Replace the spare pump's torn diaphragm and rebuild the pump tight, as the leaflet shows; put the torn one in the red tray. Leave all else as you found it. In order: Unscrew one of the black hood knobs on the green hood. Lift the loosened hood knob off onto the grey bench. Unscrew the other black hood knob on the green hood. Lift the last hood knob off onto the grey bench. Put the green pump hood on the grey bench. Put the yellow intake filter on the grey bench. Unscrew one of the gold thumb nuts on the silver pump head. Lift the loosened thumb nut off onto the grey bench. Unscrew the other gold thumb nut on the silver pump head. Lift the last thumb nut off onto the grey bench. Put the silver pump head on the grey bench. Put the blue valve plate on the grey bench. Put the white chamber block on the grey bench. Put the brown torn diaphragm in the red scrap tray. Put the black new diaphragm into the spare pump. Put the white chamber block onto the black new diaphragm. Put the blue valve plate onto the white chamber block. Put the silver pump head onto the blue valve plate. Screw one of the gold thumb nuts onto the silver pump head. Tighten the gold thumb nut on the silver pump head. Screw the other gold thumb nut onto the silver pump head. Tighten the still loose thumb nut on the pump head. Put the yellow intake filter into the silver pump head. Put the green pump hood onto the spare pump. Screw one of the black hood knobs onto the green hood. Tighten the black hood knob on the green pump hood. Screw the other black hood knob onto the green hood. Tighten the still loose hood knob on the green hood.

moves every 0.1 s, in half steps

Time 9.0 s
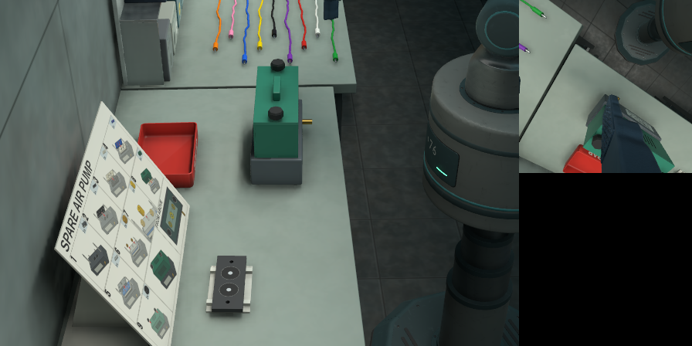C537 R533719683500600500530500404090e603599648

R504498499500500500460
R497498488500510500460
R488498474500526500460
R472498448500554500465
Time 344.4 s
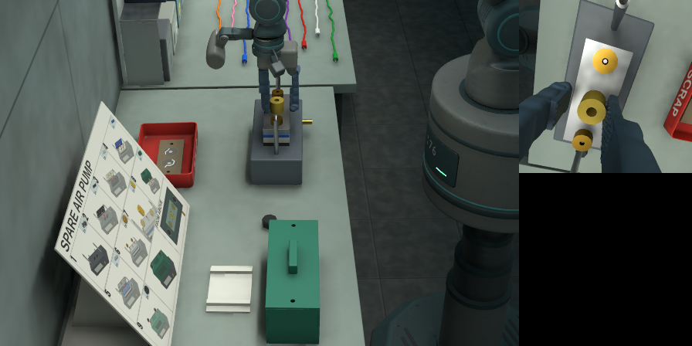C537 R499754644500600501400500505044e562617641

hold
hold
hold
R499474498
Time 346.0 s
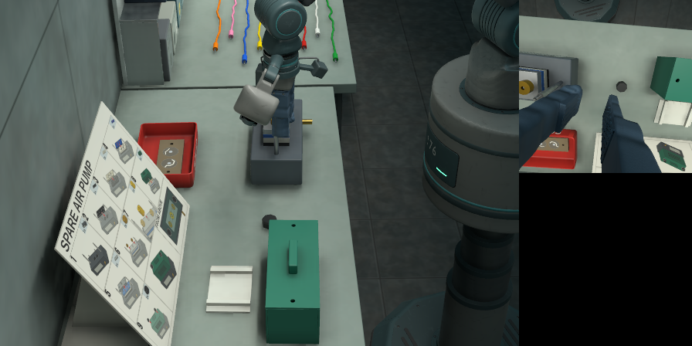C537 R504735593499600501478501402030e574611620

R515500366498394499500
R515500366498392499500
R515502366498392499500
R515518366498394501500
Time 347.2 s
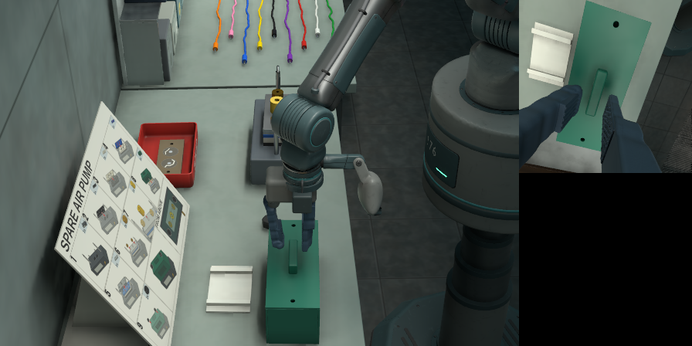C537 R511751530499600501600501495030e567632585

R501498502498500501500
hold
hold
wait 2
R500496506
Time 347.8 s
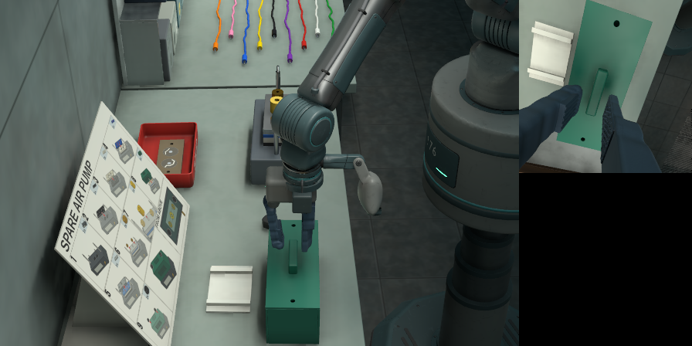C537 R511751530499600500600501496030e567632585

hold
hold
R501498504
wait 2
R503518503
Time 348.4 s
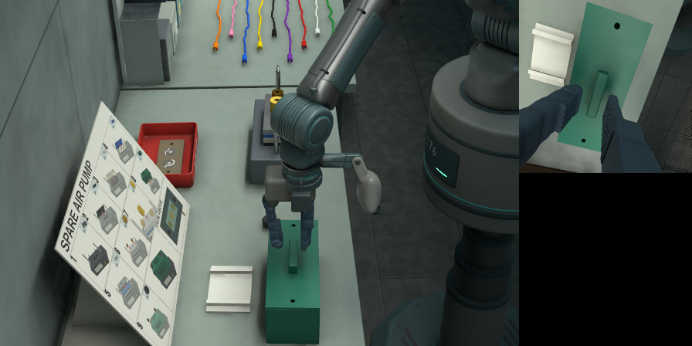C537 R510751531499600500600501495030e567631585

R503538503
R501544502
R499534502
R497518503
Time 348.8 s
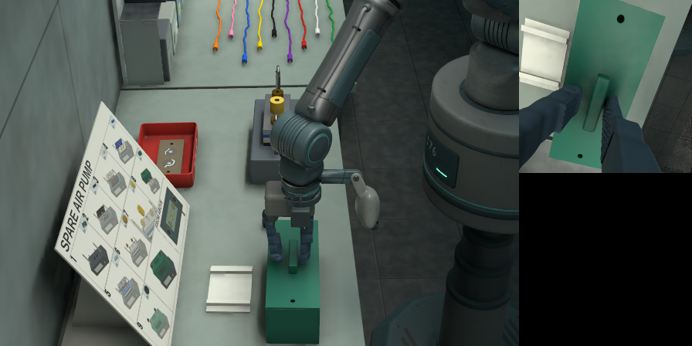C537 R510760531500600500600500495030e565635583

R495508504
hold
R499498502
hold
R501496502500500500470
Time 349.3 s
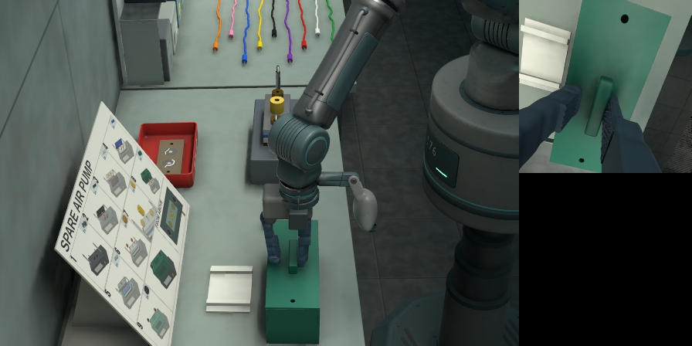C537 R509761531499600500600501495030e564636583

hold
hold
hold
hold
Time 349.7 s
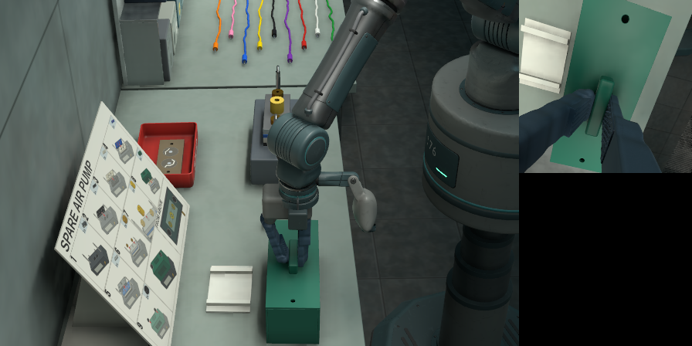C537 R509761531500600500600500495015e564637583

hold
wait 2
R502474522
R501448548
R497410584
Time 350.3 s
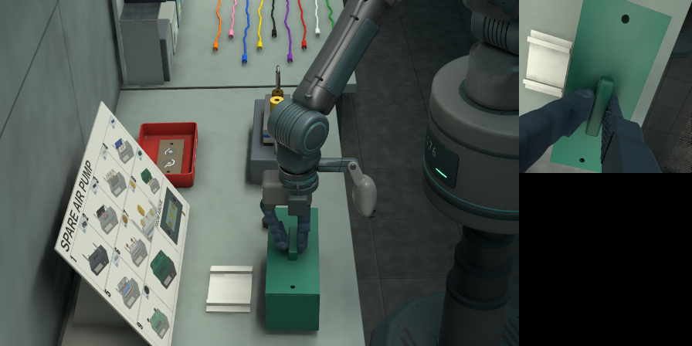C537 R509755537499600500600501496015e565632586

R496388614
R496378630
R498380636
R496380637
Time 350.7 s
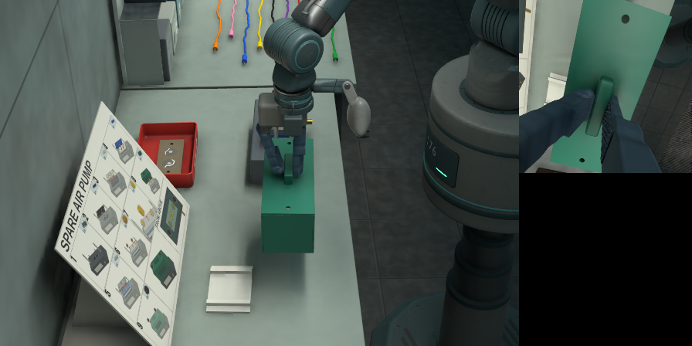C537 R508731563499600499600501496015e574615605

R496384637
R496402637
R497428638
R496460637
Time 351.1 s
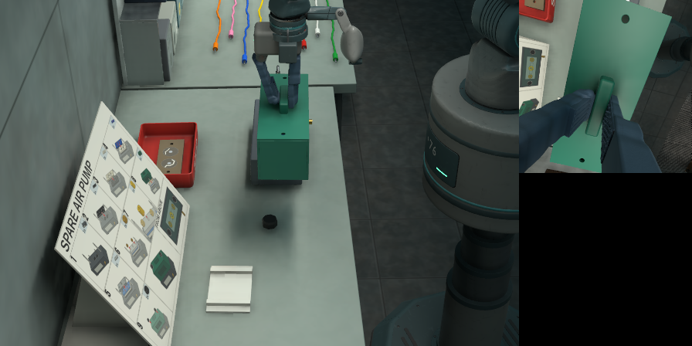C537 R507713591499600499600501496015e585605622

R496484637
R496496637
R496496637
R496496637
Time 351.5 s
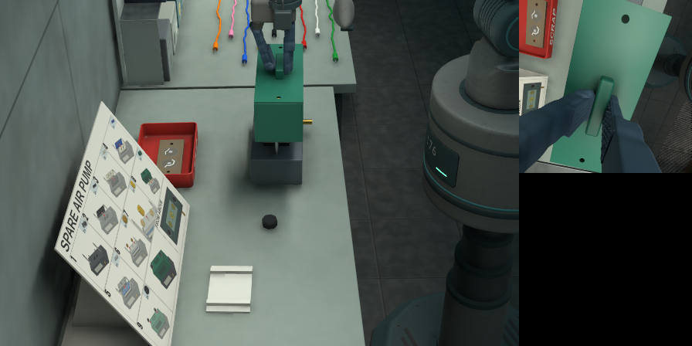C537 R506712619500600500600500496015e589603632

R497496634
R496496622
R498500601
R499516563
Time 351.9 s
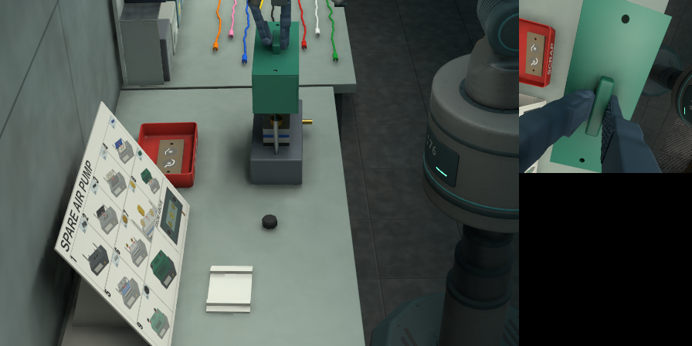C537 R505713642500600500600500496015e589602639

R500538529
R500568508
R502586499
R502584499
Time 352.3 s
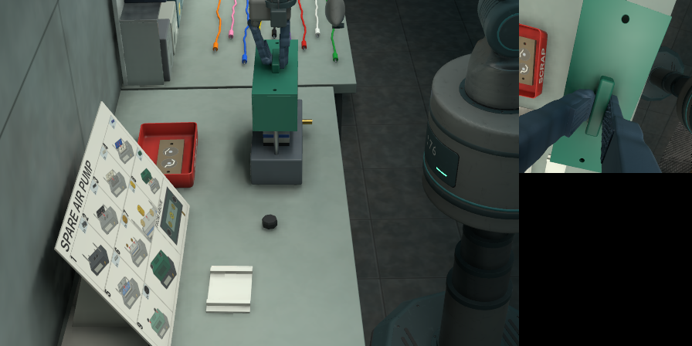C537 R504728644500600501600500495015e582605641

R504566499
R504542499
R504522499
R502506499
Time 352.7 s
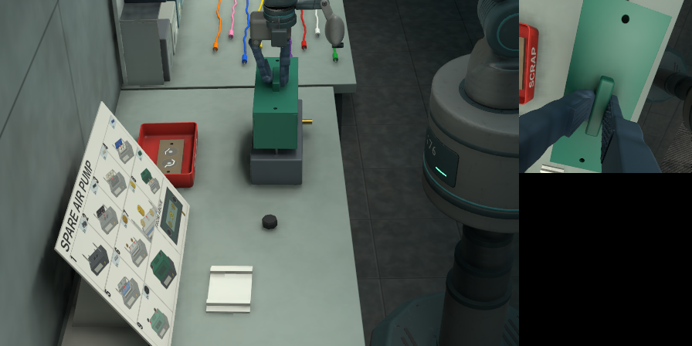C537 R504737644500600501600500495015e575608641

hold
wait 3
R503496497
R505496494
hold
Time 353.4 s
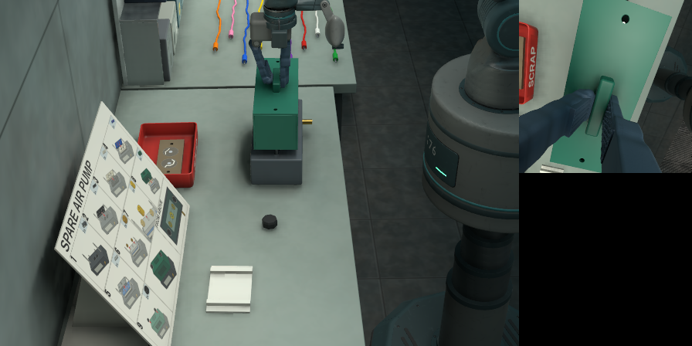C537 R504737644500600501600500495015e575608641

R503496497
hold
R502496499
R502496499
R501500498
R503504497
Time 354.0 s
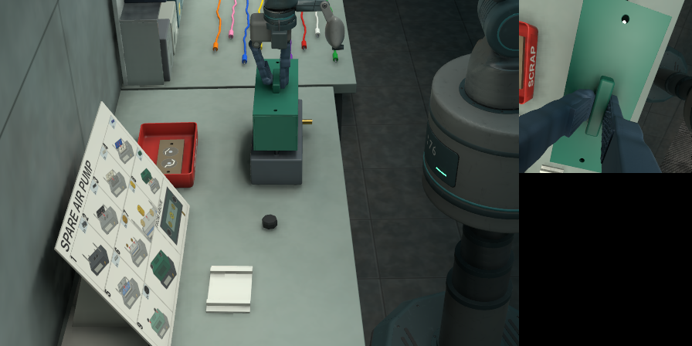C537 R504738644500600501600500495015e575608641

R503508497
R504506499
R502502499
hold
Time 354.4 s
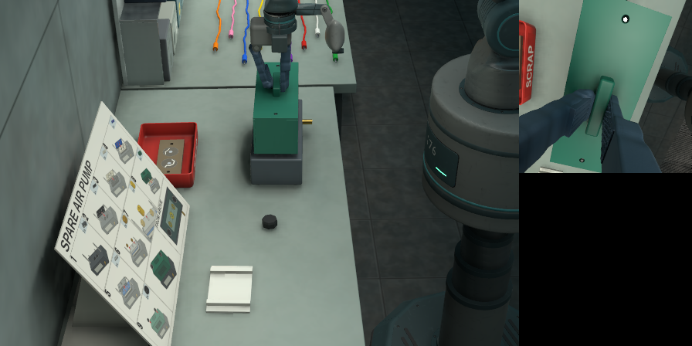C537 R504740644500600501600500495015e574609641

hold
hold
R504504499
R504510499
R502510499
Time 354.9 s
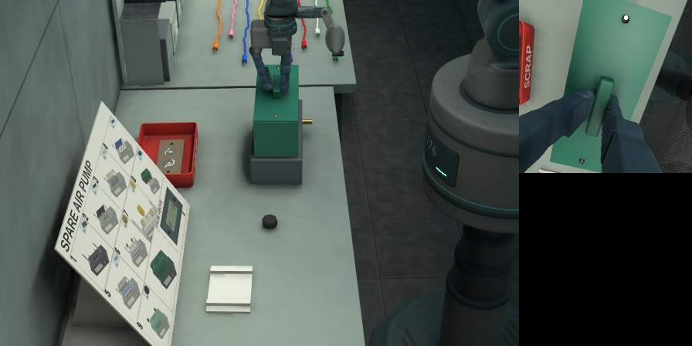C537 R505742644500600501600500495015e573610641

R501506498500500500515
hold
R504500499
hold
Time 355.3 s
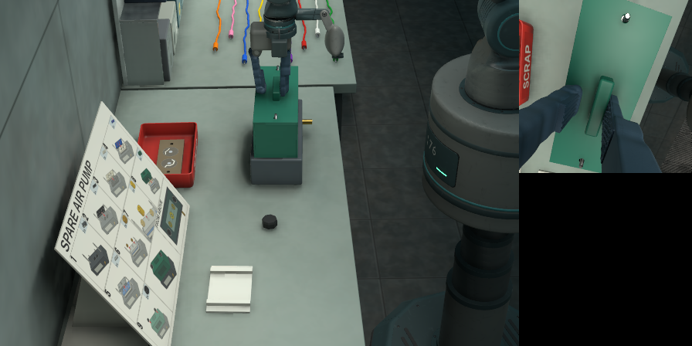C537 R504742643500600501600500496030e572610641

hold
hold
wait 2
R506474498
R509450502500500500510
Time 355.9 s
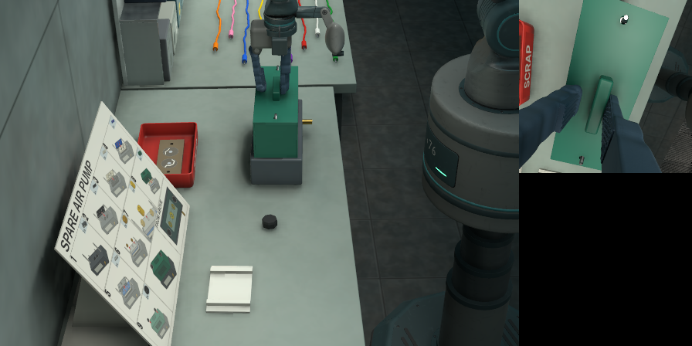C537 R505740643500600500600500495030e573609641

R508426514500496500500
R506424536500492500500
R504444572500484500500
R505474605500476500500
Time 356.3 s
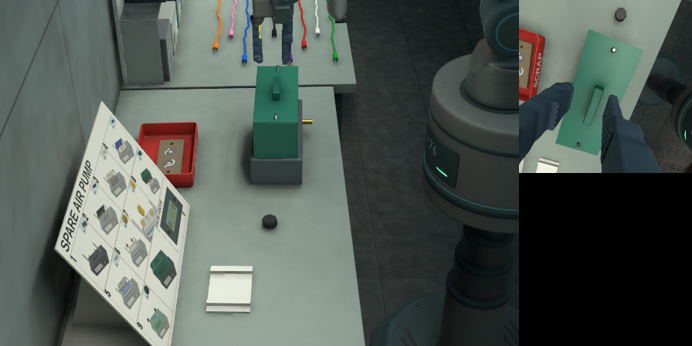C537 R506727654500600500600500504040e582605643

R505500626500470500500
R507518631502470499500
R508552633502470499500
R508584627502470499500
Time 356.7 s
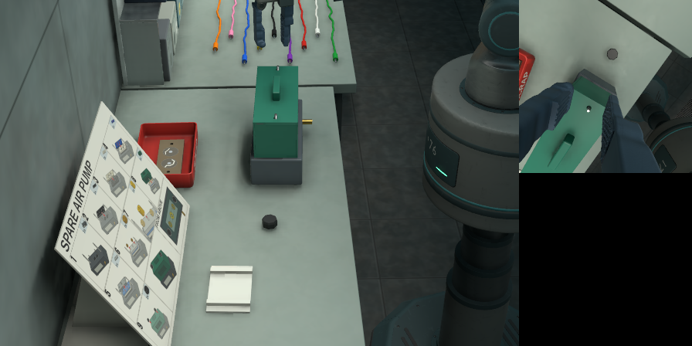C537 R507734681500600499597500525040e578608654

R507606604502476499500
R507612575502482501500
R505614540
R504612513
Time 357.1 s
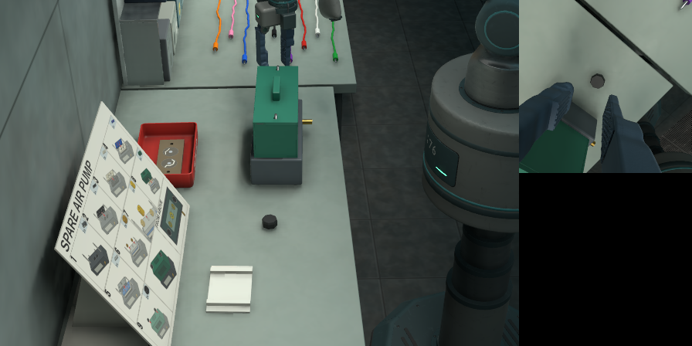C537 R507757695500600499593500536040e565619667

R502598499
R501580498
R504554499
R504534499
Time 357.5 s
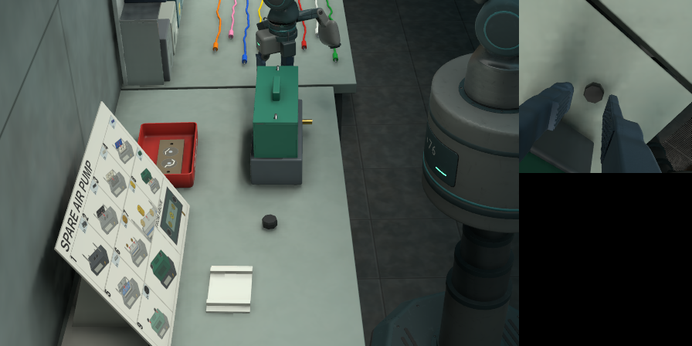C537 R507773695500600500593500536040e556628671

R503514497
hold
hold
hold
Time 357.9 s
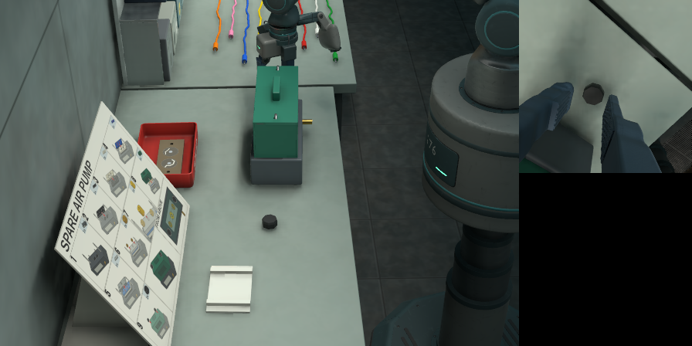C537 R507774695500600500593500536040e555630672

R502518499
R502538499
R502546499
R499534498
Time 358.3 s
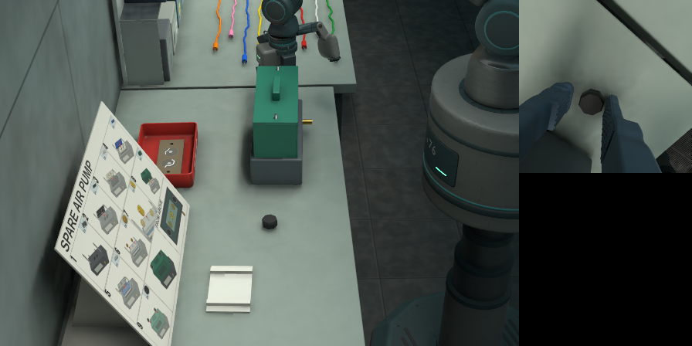C537 R507782695500600500593500536040e552634673

R499518496
R497506497
R499500498
hold
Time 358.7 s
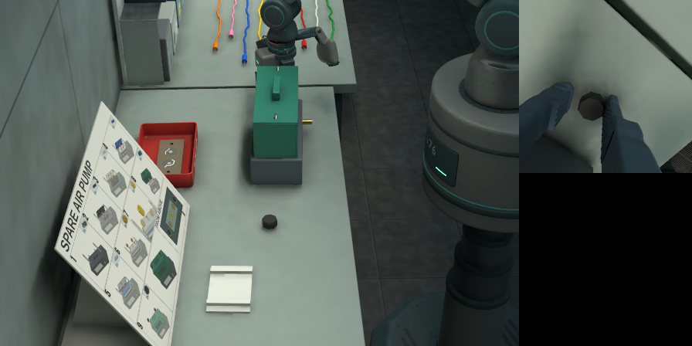C537 R506784694500600500593500536040e550636674

R502498499500498500460
hold
hold
hold
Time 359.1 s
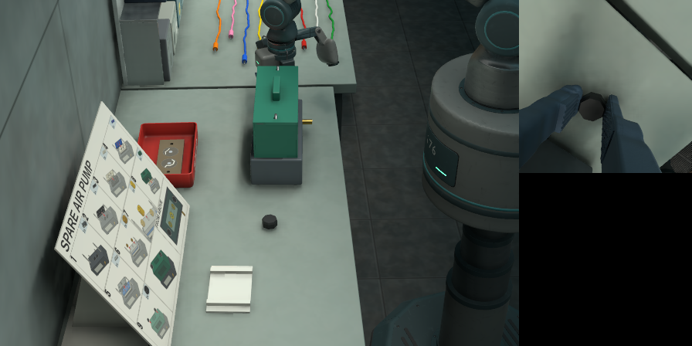C537 R506784694500600500593500536029e550636674

hold
hold
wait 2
R501474498
R503446497
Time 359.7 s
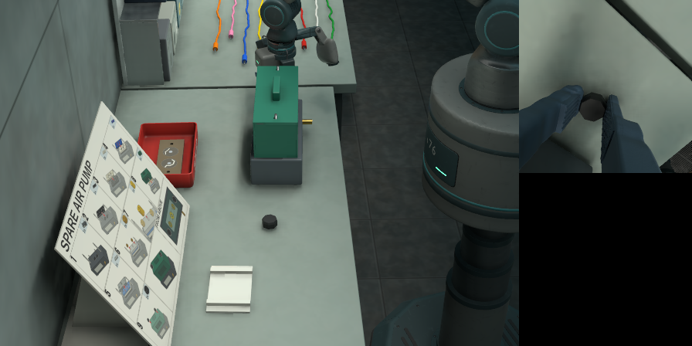C537 R506782694500600500593500536029e551635673

R504414499
R504396499
R502384499
R501384496
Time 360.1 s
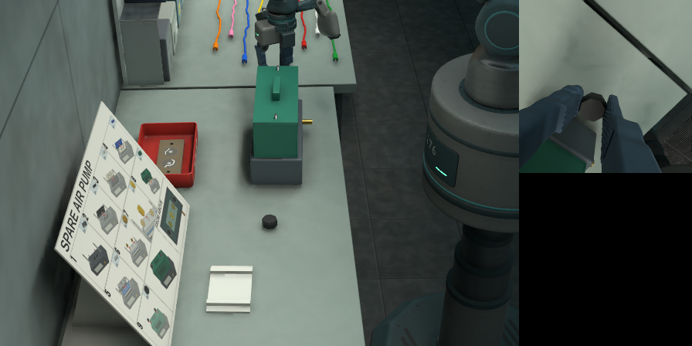C537 R506762694499600500593500536029e561623668

R500384485500490500500
R501386468499476498500
R500396435499448498500
R498416407500424500500
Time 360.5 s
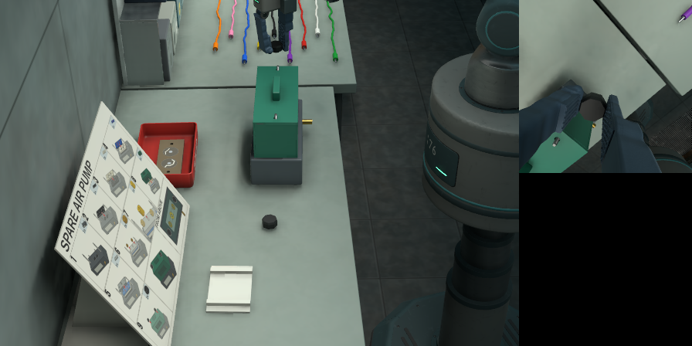C537 R506739688500600500585500553029e573612660

R499462402500420500500
R500506421500434500500
R499528454498460499500
R501524481498484501500
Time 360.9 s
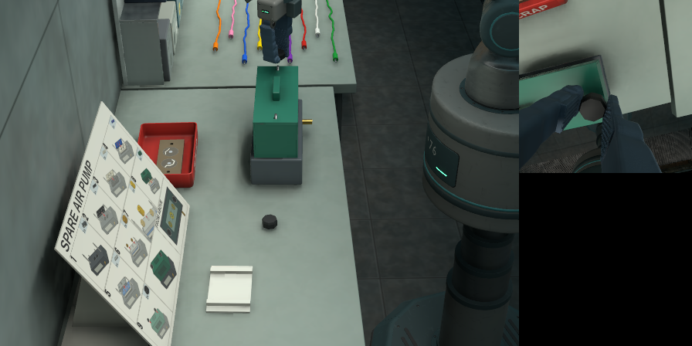C537 R505737672500600501552499585029e574610652

R503512495
hold
R504498499500500500500
hold
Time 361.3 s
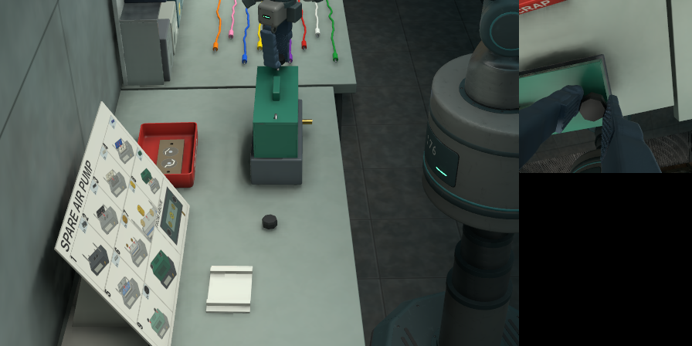C537 R506739671500600500551500586029e574610652

hold
R501500498
R501504498
R501508498
R504510499
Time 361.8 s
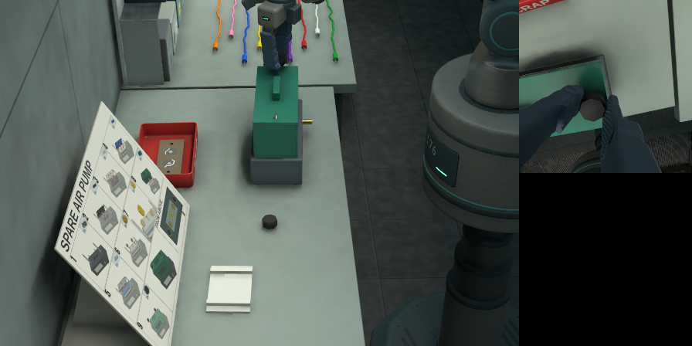C537 R505740671500600500551500586029e573611653

hold
hold
hold
hold
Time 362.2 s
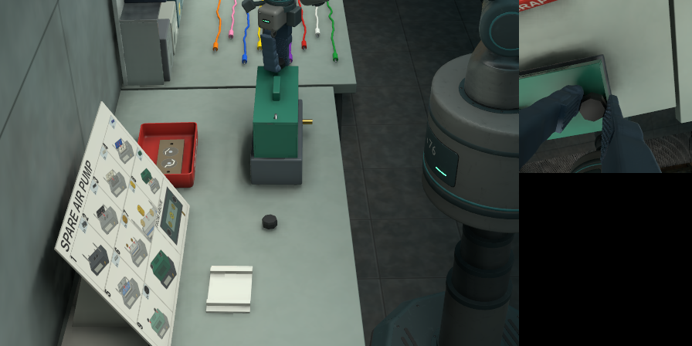C537 R505742672500600500551500586029e572611653

R503498497
R503502497500506500500
R508502493500546500500
R511502488500590500500
R512502484500614500500
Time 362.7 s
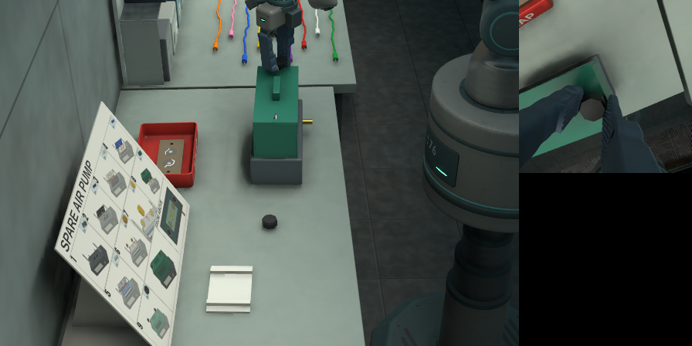C537 R506742671500600500575500566029e573611652

R510502483500622500500
R506502479500624500500
R502502479500624500500
R498502480500624500500
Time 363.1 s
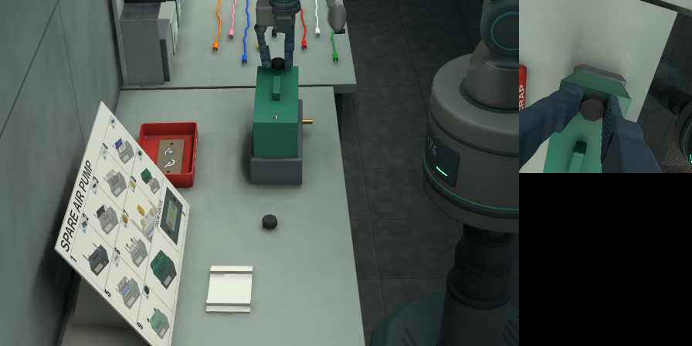C537 R507742668500600501599500484029e573610651

R494502481500622500500
R491502484498622501500
R487502485499624502500
R486502487501624502500
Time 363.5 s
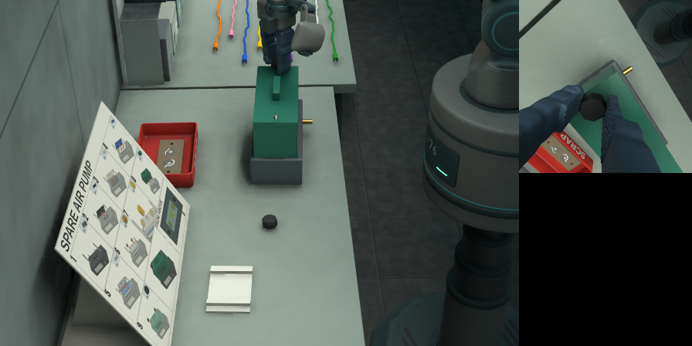C537 R506742665500600501550501413029e572611650

R483502492499624502500
R482502497499624502500
R484502501501624502500
R485502504501624504500
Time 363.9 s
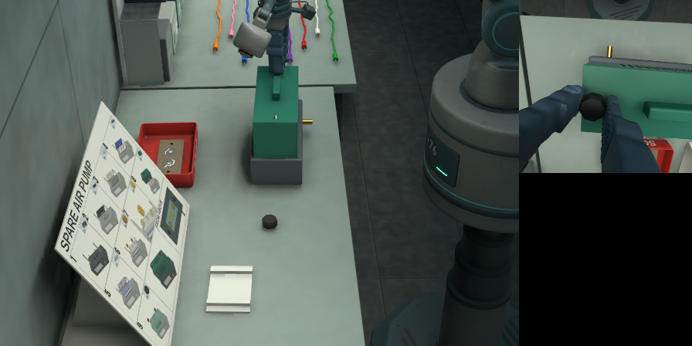C537 R503742665501600500464501407029e570612650

R486502508501624504500
R488502510501624502500
R491502513502624501500
R496502514502624501500
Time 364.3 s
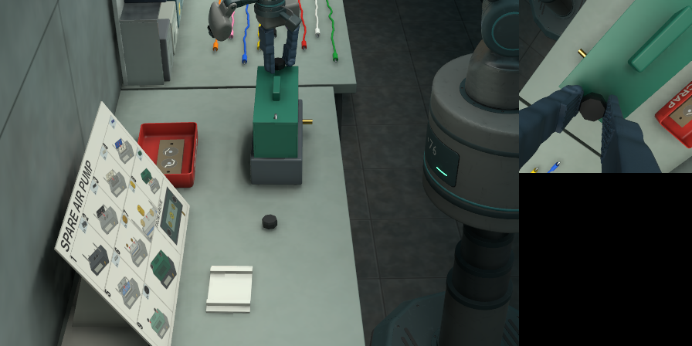C537 R500742667501600500405500468029e569613651

R500502515502624501500
R503502516502624501500
R506502515502624501500
R510502514502624501500
